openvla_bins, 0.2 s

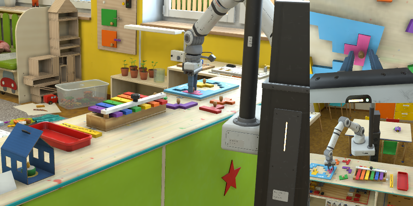R 164 -63 2252, -1 97 26, -40 23 -89, 36. Base. Camera 562, 2 -97 -26

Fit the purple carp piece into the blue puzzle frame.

125 115 118 128 129 129 86 128 128 128
